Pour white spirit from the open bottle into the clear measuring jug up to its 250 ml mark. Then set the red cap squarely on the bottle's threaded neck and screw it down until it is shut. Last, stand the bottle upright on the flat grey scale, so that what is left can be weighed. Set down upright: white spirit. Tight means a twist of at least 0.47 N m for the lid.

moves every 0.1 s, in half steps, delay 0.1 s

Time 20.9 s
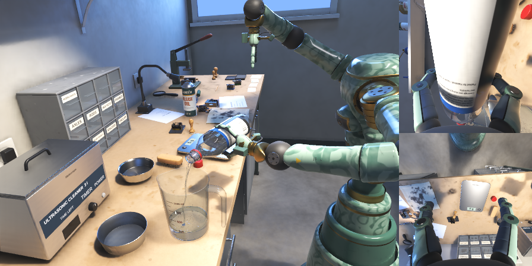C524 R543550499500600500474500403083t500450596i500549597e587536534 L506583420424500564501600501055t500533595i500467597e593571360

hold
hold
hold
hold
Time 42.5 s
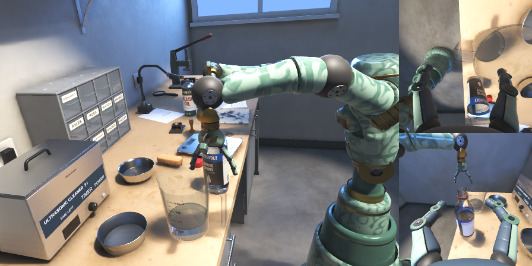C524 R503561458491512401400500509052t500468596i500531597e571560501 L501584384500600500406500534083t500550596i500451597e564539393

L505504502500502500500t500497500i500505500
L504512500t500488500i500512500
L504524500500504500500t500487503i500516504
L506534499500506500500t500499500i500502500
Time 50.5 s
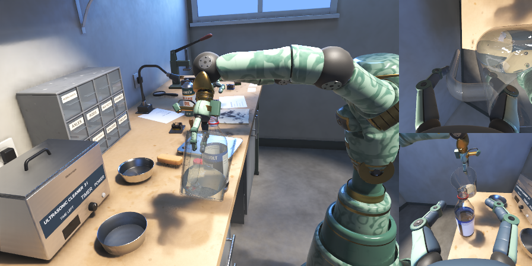C524 R503561458491512401400500509052t500468596i500531597e571560500 L492566381478583448532556576040t500527596i500476596e565535395

L472460526490534507500
L472460530492534506500e488504517
L474460534492536506500e487506515
L474460536493536508500
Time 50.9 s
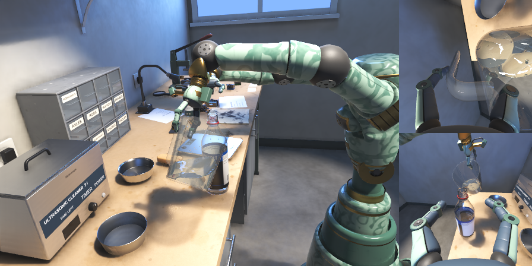C524 R503561458491512401400500509052t500468596i500531597e571560500 L486559386463578449546563563040t500527596i500477596e564535398

L477460541493536508500
L478460543494534507500
L479464547494534507500
L480466548495534509500
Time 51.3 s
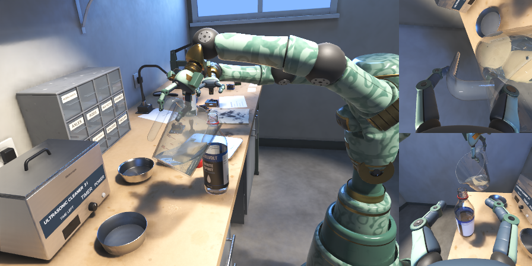C524 R503561458491512401400500509052t500468596i500531597e571560500 L478550395444572459558569543040t500528596i500477596e563533402

L485468549495532509500
L487472550497530508500
L491476548498528505500i500545465e486510513
L496480548498526505500e484514509
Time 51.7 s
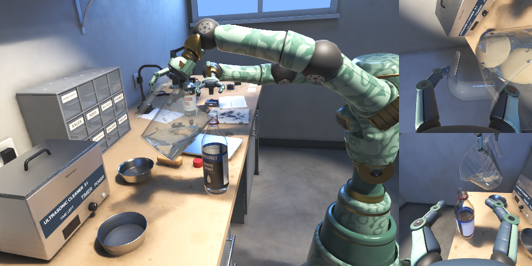C524 R503561458491512401400500509052t500468596i500531597e571560500 L473544406432567472562574527040t500528596i500478596e562533404

L497484546498524505500e489512509
L497486543498522505500e490510511
L501488541500520504500e490508511
L502490539500518504500e492508510
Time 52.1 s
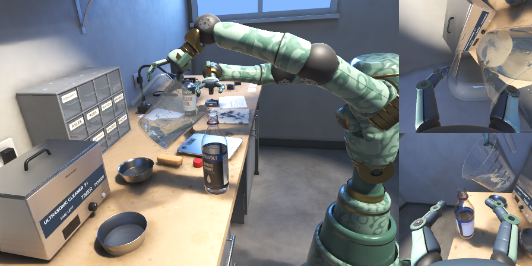C524 R503561458491512401400500509052t500468596i500531597e571560500 L471542415425564483563577515040t500528596i500478596e561535405

L503492536500516504500e492508510
L504494533499514503500e492508510
L504494529499514503500
L505494526499512503500
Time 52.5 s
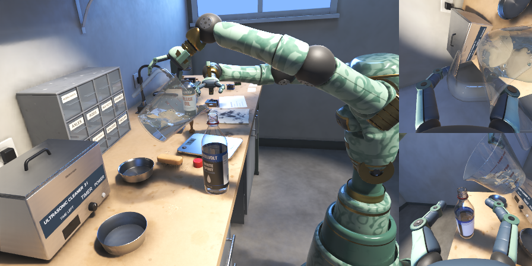C524 R503561458491512401400500509052t500468596i500531597e571560500 L471540423422562492562578507040t500528596i500478596e561535405

L505494522499510503500
L505494520499508503500
L506496517501508502500
L507496515500506500500
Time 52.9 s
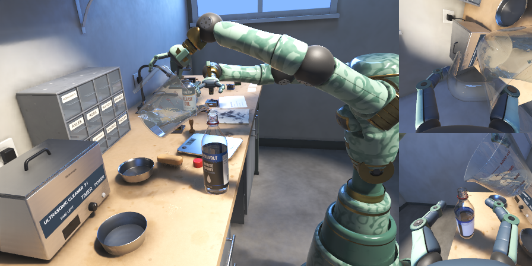C524 R503561458491512401400500509052t500468596i500531597e571560500 L471540427420561497561580502040t500528596i500478596e560535405

L507496510500504500500e491510509
L506496508
hold
hold
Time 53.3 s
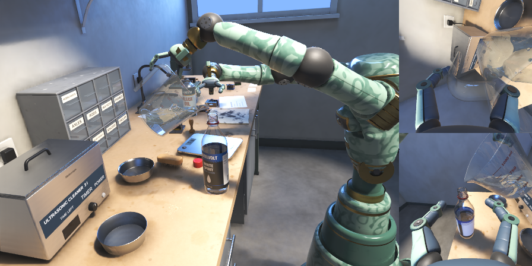C524 R503561458491512401400500509052t500468596i500531597e571560500 L471540429420560500560580501040t500528596i500478596e560536406

hold
hold
hold
hold
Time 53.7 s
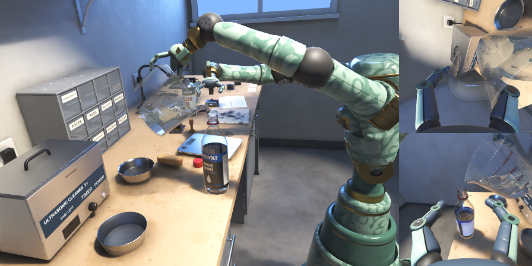C524 R503561458491512401400500509052t500468596i500531597e571560500 L471540429420560500560580501040t500528596i500478596e560536406

hold
hold
hold
hold
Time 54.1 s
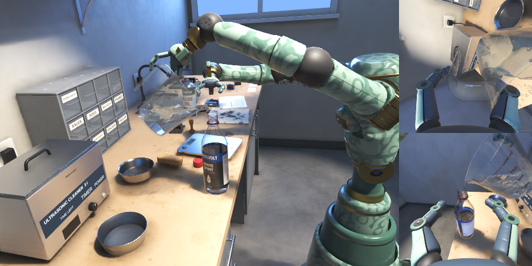C524 R503561458491512401400500509052t500468596i500531597e571560500 L471540429420560500560580501040t500528596i500478596e560536406

hold
hold
hold
hold
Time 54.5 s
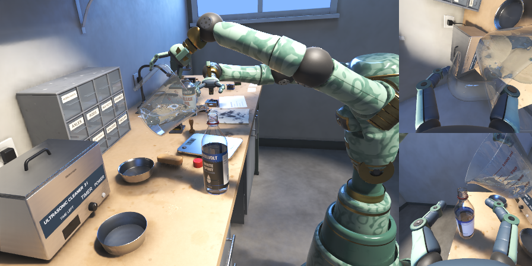C524 R503561458491512401400500509052t500468596i500531597e571560500 L471540429420560500560580501040t500528596i500478596e560536406

hold
hold
hold
hold
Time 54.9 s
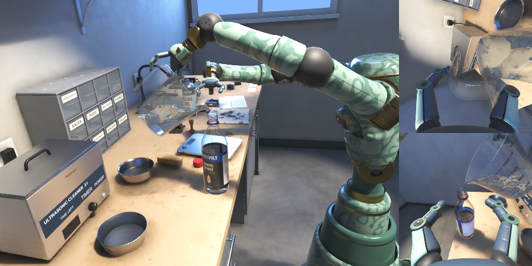C524 R503561458491512401400500509052t500468596i500531597e571560500 L471540429420560500560580501040t500528596i500478596e560536406

hold
hold
hold
hold
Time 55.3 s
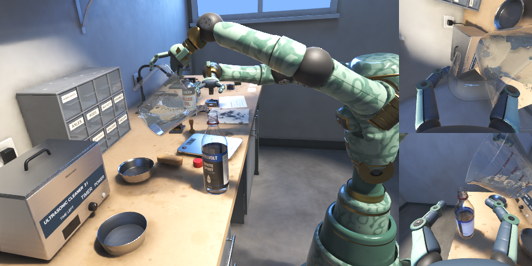C524 R503561458491512401400500509052t500468596i500531597e571560500 L471540429420560500560580501040t500528596i500478596e560536406

hold
hold
hold
hold
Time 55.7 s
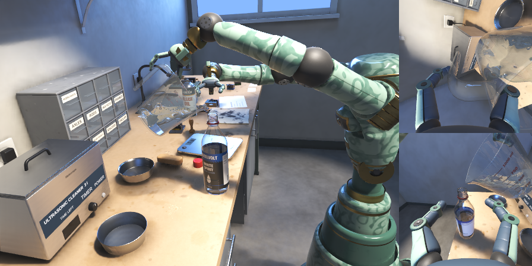C524 R503561458491512401400500509052t500468596i500531597e571560500 L471540429420560500560580501040t500528596i500478596e560536406

hold
hold
hold
hold
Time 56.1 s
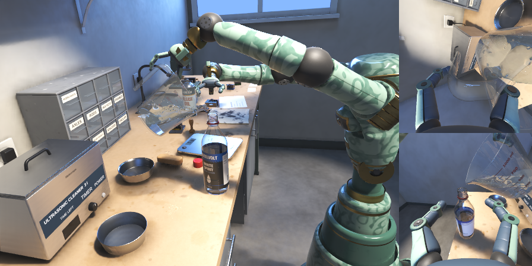C524 R503561458491512401400500509052t500468596i500531597e571560500 L471540429420560500560580501040t500529596i500478596e560536406

hold
hold
hold
hold
